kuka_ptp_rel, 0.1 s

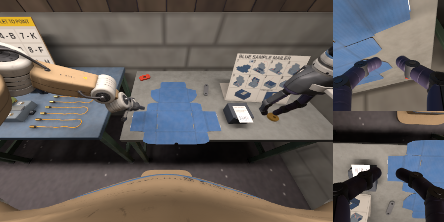R joints -13 143 27 130 -53 38 74, 291 -331 1127, 1 0 -100, 1 100 0, 19, tips 0 -18 146, 0 18 147. L joints 94 21 -125 100 -42 -36 53, 498 168 892, 57 -8 -82, 31 94 12, 19, tips 0 18 146, 0 -17 146. Torso joints 552. Base. Head 0 54. Camera 91 -1 1411, 58 0 -81, 0 -100 0

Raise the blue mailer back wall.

R: PTP_REL {A1 2.00, A2 -2.03, A3 -2.57, A4 -0.60, A5 -0.05, A6 -1.34, A7 -1.26}
R: GRIP(18.9)
L: GRIP(19.2)
